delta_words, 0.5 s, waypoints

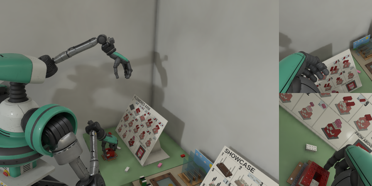R -147 830 1095, -1 100 2, 86 0 51, 31, tips 15 14 124, 15 75 125, 7 45 63, -10 42 56, -22 41 51. L -79 379 1147, 5 94 -35, -91 -11 -40, 45, tips 15 -17 124, 21 -77 125, 4 -77 125, -13 -77 122, -28 -80 109. Base. Camera 878, 1 38 92, 100 -3 0

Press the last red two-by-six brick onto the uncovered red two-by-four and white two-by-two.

R right 10 up 22 away 3 tipaway 1 tipright 1 open 6t500497500i500508500m500500506r500499506l501498505 L right 0 open 1t500500500i500500500m500500500l500500500 B500500500
